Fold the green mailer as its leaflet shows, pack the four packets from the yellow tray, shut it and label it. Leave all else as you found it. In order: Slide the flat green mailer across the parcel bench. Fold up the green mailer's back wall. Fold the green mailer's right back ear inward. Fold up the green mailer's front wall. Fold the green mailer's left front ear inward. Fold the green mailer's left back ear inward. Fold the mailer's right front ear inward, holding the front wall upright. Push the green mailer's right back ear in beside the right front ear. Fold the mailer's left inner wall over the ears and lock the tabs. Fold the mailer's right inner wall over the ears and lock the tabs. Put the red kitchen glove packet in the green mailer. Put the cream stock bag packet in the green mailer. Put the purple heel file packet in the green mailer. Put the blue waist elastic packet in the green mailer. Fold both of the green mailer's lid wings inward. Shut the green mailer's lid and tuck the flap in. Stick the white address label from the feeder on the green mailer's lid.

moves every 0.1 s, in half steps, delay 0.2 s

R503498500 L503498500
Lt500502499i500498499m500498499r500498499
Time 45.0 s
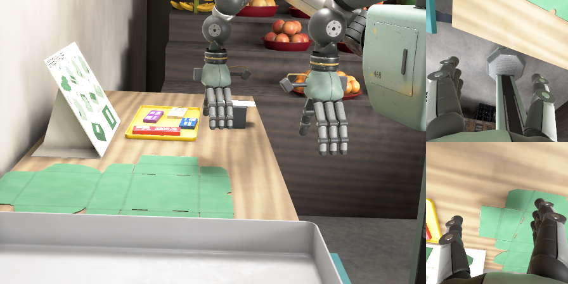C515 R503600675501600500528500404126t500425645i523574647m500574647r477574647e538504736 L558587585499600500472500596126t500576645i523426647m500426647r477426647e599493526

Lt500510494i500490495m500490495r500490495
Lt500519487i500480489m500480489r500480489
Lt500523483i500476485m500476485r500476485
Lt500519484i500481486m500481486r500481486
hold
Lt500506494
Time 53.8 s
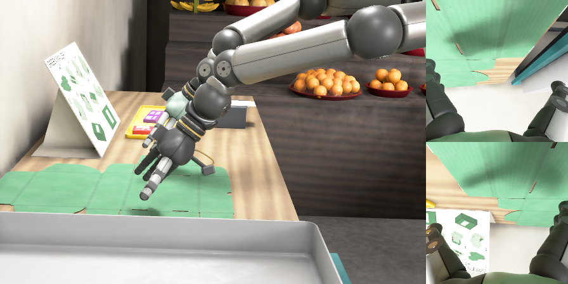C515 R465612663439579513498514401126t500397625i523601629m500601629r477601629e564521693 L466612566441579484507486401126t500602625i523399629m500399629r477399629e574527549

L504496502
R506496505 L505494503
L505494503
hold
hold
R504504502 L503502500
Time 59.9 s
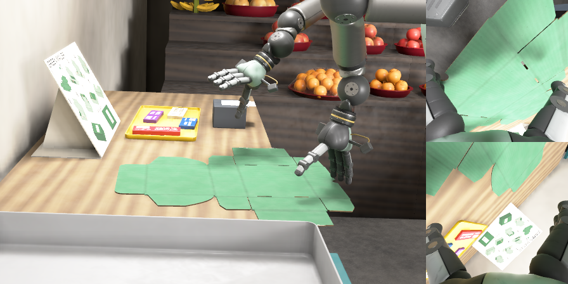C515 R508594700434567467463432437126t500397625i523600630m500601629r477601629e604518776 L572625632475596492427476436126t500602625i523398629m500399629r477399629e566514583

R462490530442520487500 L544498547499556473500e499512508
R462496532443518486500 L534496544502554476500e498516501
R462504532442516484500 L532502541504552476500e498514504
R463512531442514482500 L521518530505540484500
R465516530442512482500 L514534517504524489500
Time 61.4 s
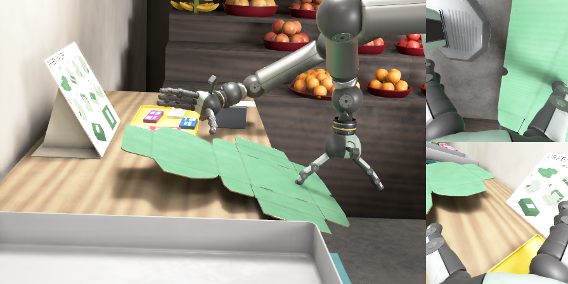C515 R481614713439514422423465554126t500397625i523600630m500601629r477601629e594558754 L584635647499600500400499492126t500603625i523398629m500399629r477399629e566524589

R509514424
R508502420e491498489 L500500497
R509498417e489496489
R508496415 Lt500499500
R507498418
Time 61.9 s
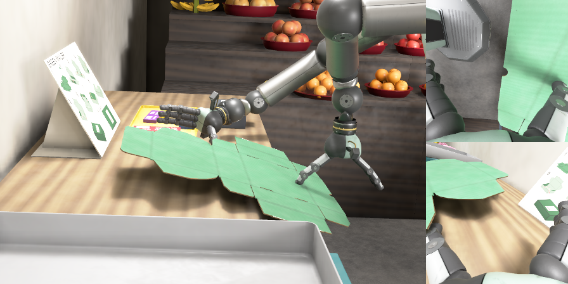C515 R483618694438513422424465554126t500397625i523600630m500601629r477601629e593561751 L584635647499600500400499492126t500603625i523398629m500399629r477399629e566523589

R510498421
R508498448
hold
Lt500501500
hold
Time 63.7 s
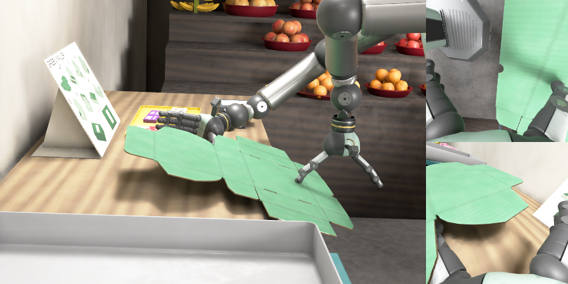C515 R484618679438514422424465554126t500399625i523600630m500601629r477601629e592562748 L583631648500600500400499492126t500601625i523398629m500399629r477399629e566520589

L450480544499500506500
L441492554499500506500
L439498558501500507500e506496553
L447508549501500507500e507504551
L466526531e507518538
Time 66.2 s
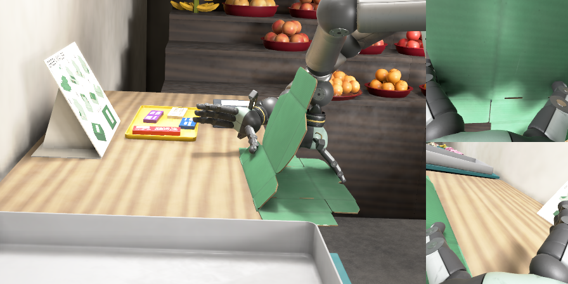C515 R509612681437513423425465555126t500401627i523600630m500601629r477601629e608556768 L564635666489599499401489492126t500603625i523398629m500397628r477397628e568523606

R489492496t500489489 Lt500498502r500501500
R469484493 Lm500501500r500501501
R458482495 Lm500501501
R451488495e466496476
R448496495
R451506493 Lr500501501
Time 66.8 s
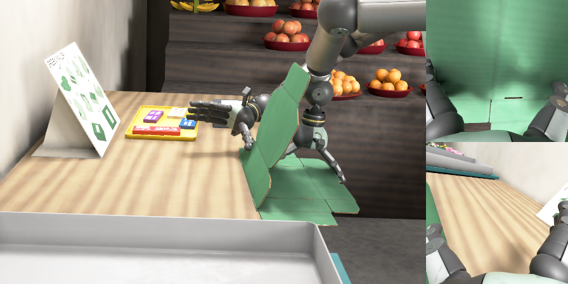C515 R501609680438514422424465554126t500397624i523600630m500601629r477601629e603555764 L564635666489599499401489492126t500603624i523398629m500398628r477396628e569523606

R457514493 Lr500502501
R461518495
R465522497t500495495
R470522516t500498498 Lt500497503
R475514552t500499500
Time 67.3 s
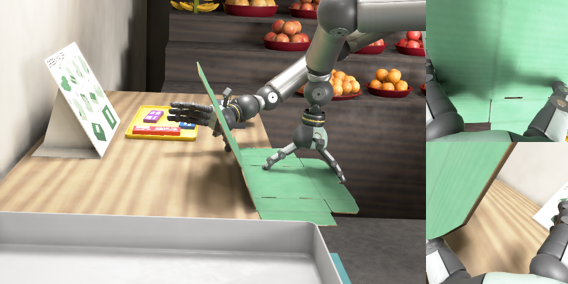C515 R489613679439514422423465554126t500397624i523600630m500601629r477601629e595559755 L564635666489599499401489492126t500603624i523398629m500397628r477399629e569523606

R481504586t500500499 Lr500499499
R487498604t500500499
R491494609504500502500t500501500
R490490604510500503500t500499499 Lt500496503r500498498
R489482587522496506500
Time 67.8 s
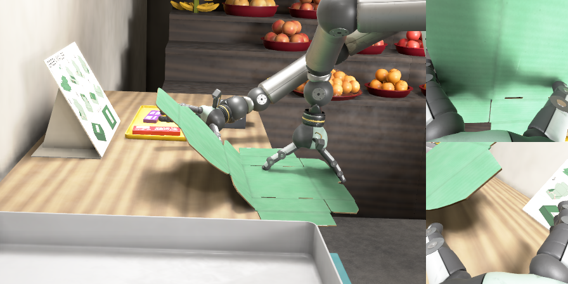C515 R484615702439514422424464554126t500399625i523600630m500601629r477601629e596559755 L564635666490599499401490492126t500603624i523398629m500398629r477399629e569523606

R491470560541492511500e481430530
R493464533555488515500 Lt500496503r500497498
R497468515558484516500
R500476503559480514500 Lr500498498
R500480497558478513500 Lr500501500
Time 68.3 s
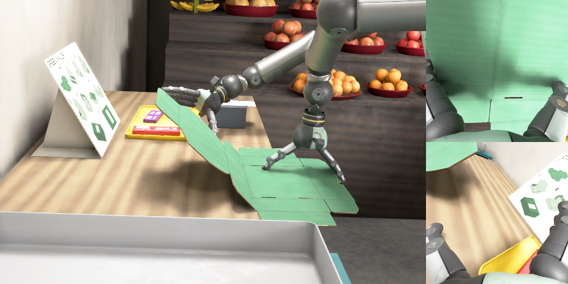C515 R482609717442534426425443533126t500398625i523600630m500601629r477601629e593541763 L564635666489599499401489492126t500602625i523398629m500397629r477397628e568523605

R502486493557474511500 Lr500501501
R504492492556472510500 Lt500497503
R504498492555468508500
R507506492553466507500
R509510493552464505500e464464460
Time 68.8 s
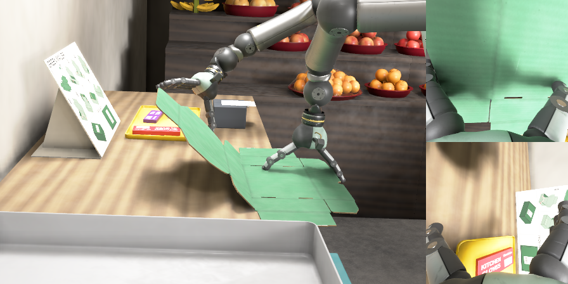C515 R482607716454567441432431475126t500398625i523600630m500601629r477601629e586521761 L564635666489599499401489492126t500603624i523398629m500397628r477397628e568523606

R512516496550462502500e466482456 Lt500496504
R517520499547460499500e464490454
R520526502546456497500e462492448
R523526507545454496500e465500446
R525528513542454492500e466508443
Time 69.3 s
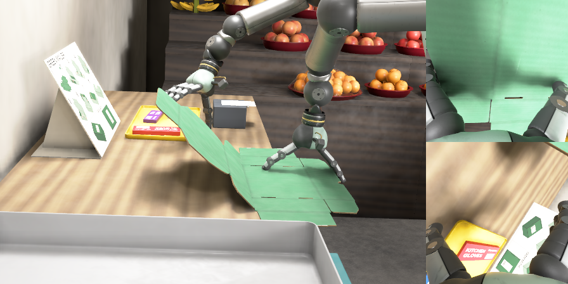C515 R486612716469587461449450430126t500398625i523600630m500601629r477601629e578515751 L564635666490599499401489492126t500603624i523398629m500397629r477397628e568523606

R531532517540454489500e469512438 Lt500495504
R534532524539452488500e470518439
R533528530536450487500e473522443
R538530536535450483500e474530437
R532522531528460483500e482528441 Lr500501501
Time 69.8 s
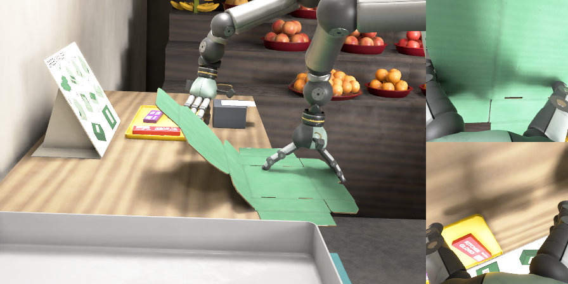C515 R494620722489598486485484402126t500398625i523600630m500601629r477601629e570518737 L564635666490599499401490492126t500603624i523398629m500397629r477397628e569523606

R517508515513480490500e488518461 Lt500495505
R508500504503494498500e495510487
Re498506494 Lr500502501
hold
R500498497 Lt500494505
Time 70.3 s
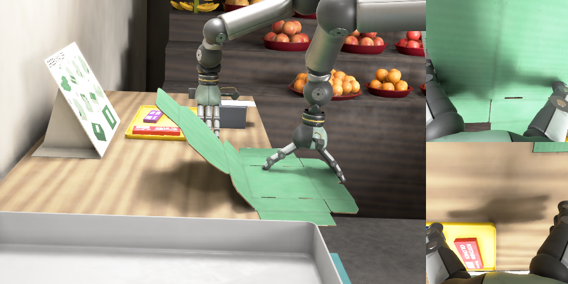C515 R499624728500600500508500400126t500398625i523600630m500601629r477601629e568521731 L564635666490599499401490492126t500603624i523398629m500397629r477397628e569522606

R508504481504502499500
R521518448511504501500 Lr500499499
R532522424514504502500
R539512424
R547494443 Lr500498498
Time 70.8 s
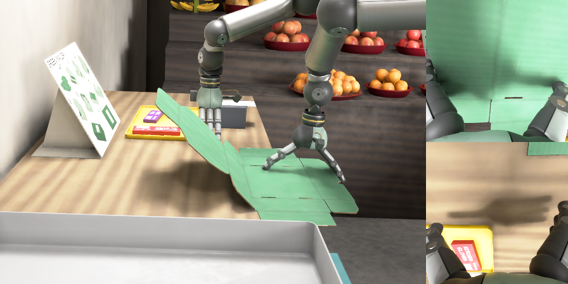C515 R501627721499600505506505400126t500398625i523600630m500601629r477601629e568521730 L564635666490599499401490492126t500603624i523398629m500397629r477399630e569522606

R560474473 Lt500493505
R569460481497500500500i500502498e521464560 Lr500497498
R571460470494500499500i500503498
R566470454493500498500 Lt500494505r500498498
R564482445493500498500
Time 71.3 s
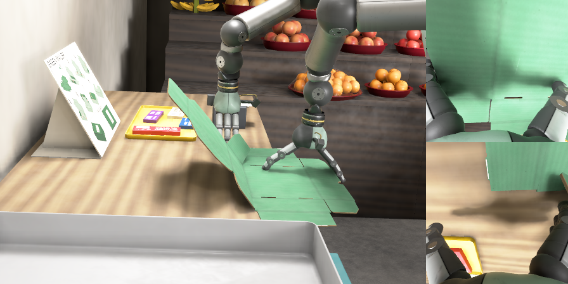C515 R516622710499600506505506400126t500398625i523600630m500601629r477601629e572514741 L564635666489599499401489492126t500602625i523398629m500397628r477397628e568523606

R560496440493498498500 Lr500501501
R547508433494498499500i500502497
R521520430i500501499
R488532433499500498500i500499500r500503498
R475532448499500498500i500501499e474520441
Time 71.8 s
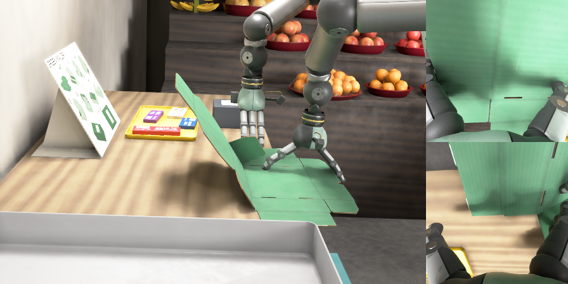C515 R530621692499600500506500400126t500398625i523602629m500601629r477601630e572516742 L564635666489599499401489492126t500602625i523398629m500397628r477397628e568523606

R486518475
R496502495r500501499 Lr500501501
hold
hold
hold
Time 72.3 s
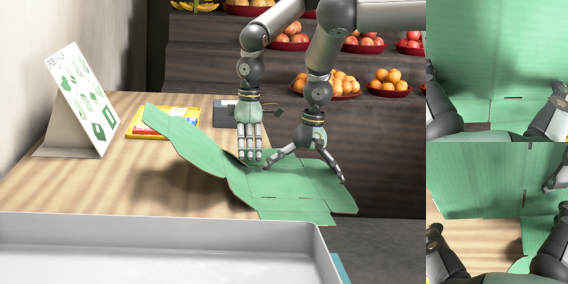C515 R527626686500600500506500400126t500398625i523601629m500601629r477603628e569518735 L564635666489599499401489492126t500602625i523398629m500397628r477397628e569523606

Rr500499500 Lr500502501
R499500498
Lt500494506
R500500500
Lr500499499
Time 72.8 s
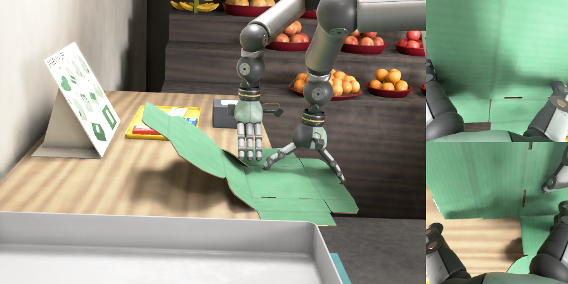C515 R526626686500600500506500400126t500398625i523601629m500601629r477600630e569518735 L564635666490599499401490492126t500603625i523398629m500397628r477399629e569523606

Rr500504497
R504498502t500500501i500498501m500498501r500499500 L507504492
R524480527t500504504i500494503m500494503r500494503 L534480476501502489500r500498498
R547460557t500508507i500491505m500491505r500490506 L567452453500502484500
R559440566t500511509i500490506m500491506r500490507 L588438444500502484500
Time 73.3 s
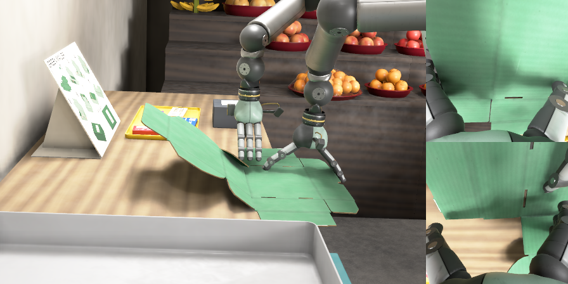C515 R529623690500600500505500400126t500400627i523596633m500596633r477595633e571517738 L568632663493600500400493493126t500600628i523398629m500398629r477400630e568521604

R559430556t500511510i500490507m500490507r500489508 L597442445501504489500t500502498
R540420512t500511509i500489508m500489508r500489508e521456527 L602466448499506493500t500504496e494482467
R519418462t500511508i500489508m500488508r500489507e495436481 L609490451499506496500t500505495r500498498e499498486
R504454418t500512507i500489507m500488507r500489506e468456439 L608506453500506497500e498516501
R500502393t500512507i500488505m500488505r500488504e454494414 L611510454500508497500e503520510
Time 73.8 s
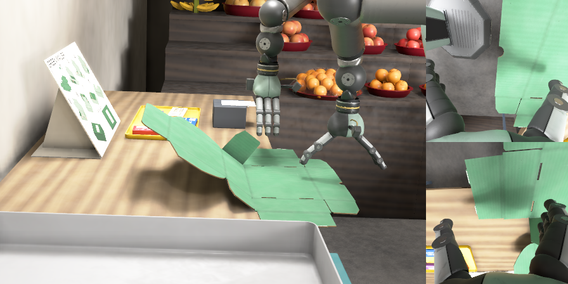C515 R540606696499600499506499400126t500413638i523582642m500582642r477582643e579505751 L592623651499600500400499497126t500600627i523398629m500398629r477400630e566516592

R501536390t500512504i500493502m500494502r500494502e451524409 L608514456499508498500r500497498e503528526
R499546402t500509503i500495501m500496501r500497501e459532412 L602524461500506500500
R501552430t500501500i500499501r500498501 L567556475500504500500
R503556462t500506502i500494502m500493502r500492502 L520588487
R502558483t500495499i500498500m500498500r500498500 L467578493
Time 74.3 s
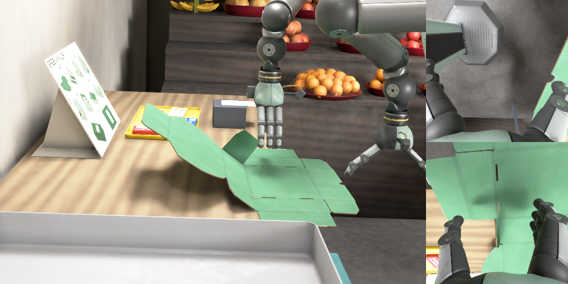C515 R539613670500600500506500400126t500427645i523571647m500572647r477571647e568509729 L617631640500600500400500503126t500602625i523398629m500398629r477397628e567526599

R501558492t500499500 L431546493
R501558492t500501500 L444520493
R502556493t500513504i500496501m500495501r500495501 L479504496
R502536496t500501500i500501500m500501500r500501500
R504520502t500501500m500500501r500500501
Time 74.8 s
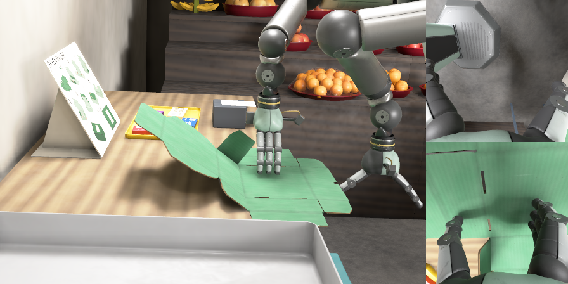C515 R539628667500600500506500400124t500428646i523569647m500569647r477569647e566519725 L607643639500600500400500503126t500602625i523398629m500398629r477397628e567532591

Rt500504501i500498500m500499500r500499500
Rt500509503i500496501m500496501r500496501 L497500500
hold
R504520502t500509503
Rt500508502i500497501m500497501r500497501
